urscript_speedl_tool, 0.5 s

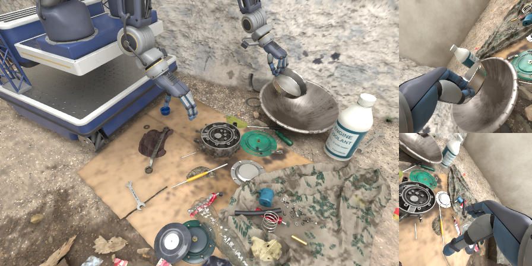R -67 400 545, 0 100 0, 87 0 -49, 81, tips 13 -10 103, 18 89 104, 3 90 105, -11 90 102. L 295 442 830, 13 98 -13, -71 18 68, 0, tips 14 -35 104, 18 -45 106, 4 -43 105, -10 -48 101. Camera 657, -2 68 74, 100 2 0

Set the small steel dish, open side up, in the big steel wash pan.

speedl(in_tool([0.000, 0.000, 0.000, 0.00, 0.00, 0.00]), a=5) # right
rq_move(0) # right
set_thumb([0.000, 0.000, 0.000]) # right
set_index([0.000, 0.000, 0.000]) # right
set_middle([0.000, 0.000, 0.000]) # right
set_ring([0.000, 0.000, 0.000]) # right
speedl(in_tool([-0.039, -0.099, 0.145, -0.21, -0.16, -0.08]), a=5) # left
rq_move(255) # left
set_thumb([-0.002, 0.002, 0.002]) # left
set_index([0.000, 0.000, 0.000]) # left
set_middle([0.000, 0.000, 0.000]) # left
set_ring([0.000, 0.000, 0.000]) # left
